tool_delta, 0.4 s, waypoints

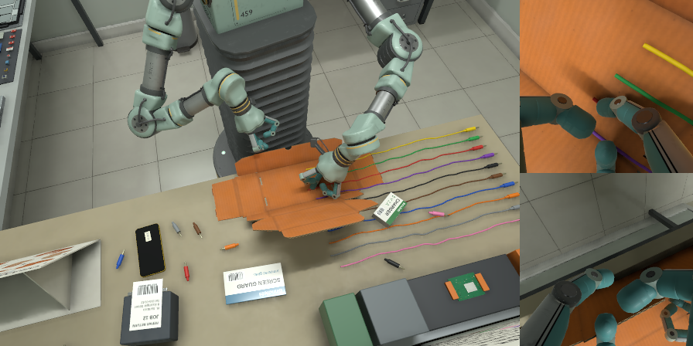R -43 905 609, 39 88 -28, 76 -48 -44, 9, tips 0 0 147, 16 10 108, -17 9 109. L 101 930 471, -45 89 -9, 28 23 93, 11, tips 0 -2 144, 17 -9 108, -16 -10 108. Base. Camera 944, -6 87 49, 100 7 0

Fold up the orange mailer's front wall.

R471472492501527466501t500500500i501500501m500501500 L494511512498499500522t500539513i499500501m500500501 B500501500
